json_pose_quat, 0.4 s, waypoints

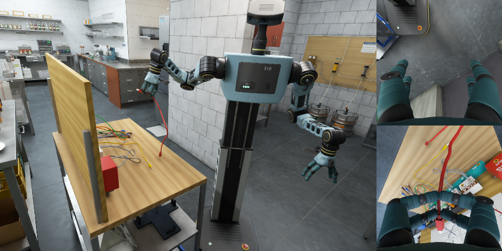R 76 -550 1244, 5 -28 -96, 99 -13 9, 0, tips 19 -6 108, 19 7 109, -19 9 109, -19 -9 109. L 270 339 953, 0 0 -100, 0 100 0, 112, tips 19 66 131, 19 -66 131, -19 -66 131, -19 66 131. Base. Camera 1129 -287 1540, -92 -3 -39, -6 100 5
{"right": {"position": [0.076, -0.550, 1.244], "rotation": [0.123, 0.749, 0.647, -0.071], "gripper": 0.000, "thumb": [0.019, -0.006, 0.108], "index": [0.019, 0.007, 0.109], "middle": [-0.019, 0.009, 0.109], "ring": [-0.019, -0.009, 0.109]}, "left": {"position": [0.270, 0.339, 0.953], "rotation": [0.001, 0.000, -1.000, -0.001], "gripper": 0.112, "thumb": [0.019, 0.066, 0.131], "index": [0.019, -0.066, 0.131], "middle": [-0.019, -0.066, 0.131], "ring": [-0.019, 0.066, 0.131]}, "base": [0.000, 0.000, 0.000]}

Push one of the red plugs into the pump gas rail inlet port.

{"right": {"position": [0.097, -0.526, 1.110], "rotation": [0.030, 0.737, 0.675, -0.017], "thumb": [0.019, 0.008, 0.095], "index": [0.019, -0.014, 0.086], "middle": [-0.019, -0.013, 0.086], "ring": [-0.019, 0.013, 0.087]}, "left": {"position": [0.271, 0.339, 0.953]}}
